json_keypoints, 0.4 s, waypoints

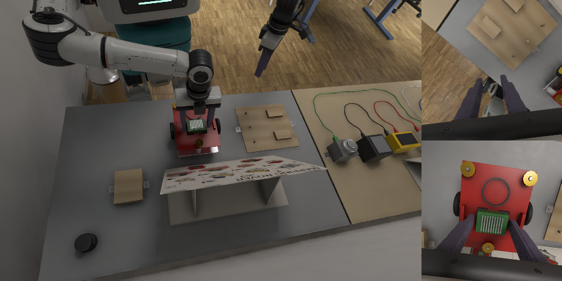R 459 30 122, 0 1 -100, 20 98 1, 75. L 340 330 183, 0 0 -100, 62 -78 0, 38. Base. Camera 813 -123 736, -40 25 -88, 37 93 10
{"right": {"points": [459.2, 29.0, 241.7, 449.6, -17.0, 121.4, 468.9, 76.3, 121.9]}, "left": {"points": [339.8, 329.9, 303.2, 358.0, 307.6, 183.1, 321.7, 353.3, 183.3]}, "base": [0.0, 0.0, 0.000]}

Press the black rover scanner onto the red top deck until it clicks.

{"right": {"points": [465.7, -19.1, 285.3, 458.3, -65.9, 165.2, 480.5, 26.8, 165.5]}, "left": {"points": [339.7, 329.9, 303.3, 357.9, 307.7, 183.2, 321.6, 353.3, 183.4]}}
